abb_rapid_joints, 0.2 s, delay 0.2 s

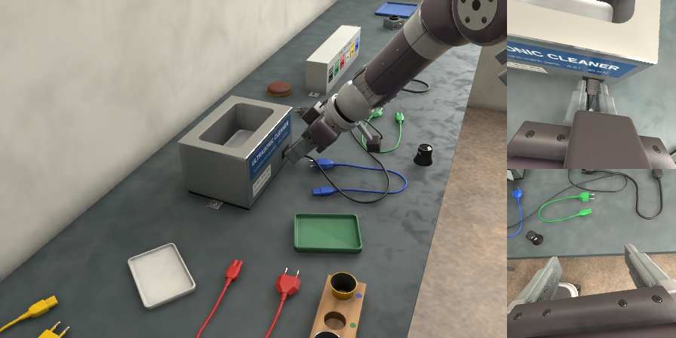R joints 69 5 28 130 78 44 24, 295 -381 150, 66 17 -73, 26 -96 2, 94. L joints -31 33 54 53 -73 26 104, 586 -25 40, 63 10 -77, 15 -99 0, 19. Torso joints 666. Camera 206 620 538, 49 -65 -58, -82 -58 -5
T_ROB_R: MoveAbsJ [69.2,5.2,27.8,129.5,78.1,43.8,23.9], vmax, fine, tool0;
T_ROB_R: g_MoveTo 94.0;
T_ROB_L: MoveAbsJ [-31.4,33.3,53.6,52.6,-73.1,25.5,103.8], vmax, fine, tool0;
T_ROB_L: g_MoveTo 18.6;
Set_torso [665.9];

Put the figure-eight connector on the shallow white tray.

T_ROB_R: MoveAbsJ [69.6,5.0,27.8,129.7,77.8,44.0,23.7], vmax, fine, tool0;
T_ROB_L: MoveAbsJ [-32.7,29.5,57.5,53.5,-75.0,25.9,107.0], vmax, fine, tool0;
T_ROB_L: g_MoveTo 0.0;
